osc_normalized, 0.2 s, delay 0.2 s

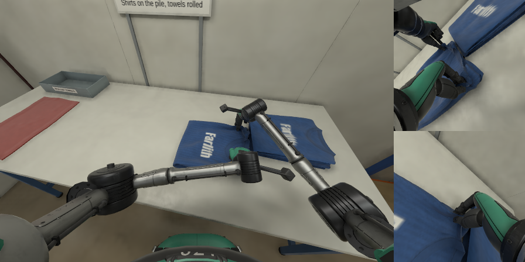R 598 -204 847, 0 0 -100, 98 -22 0, 0, tips 15 37 126, 25 52 126, 7 51 127, -10 43 56, -22 42 51. L 379 -170 839, 0 0 -100, -97 26 0, 0, tips 16 -35 125, 25 -50 126, 7 -50 127, -11 -43 56, -22 -42 51. Base. Head 0 43. Camera 117 0 1344, 67 0 -74, 0 -100 0

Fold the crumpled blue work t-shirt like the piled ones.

[0.001, -0.001, -0.004, 0.000, 0.000, 0.000, 1.00, 0.000, 0.000, 0.000, 0.000, 0.000, 0.000, 0.000, 0.000, 0.000, 0.000, 0.000, 0.000, 0.000, 0.000, 0.000, 0.000, -0.001, -0.003, 0.000, 0.000, 0.000, 1.00, 0.000, 0.000, 0.000, 0.000, 0.000, 0.000, 0.000, 0.000, 0.000, 0.000, 0.000, 0.000, 0.000, 0.000, 0.000, 0.000, 0.000, 0.000, 0.000, 0.000]
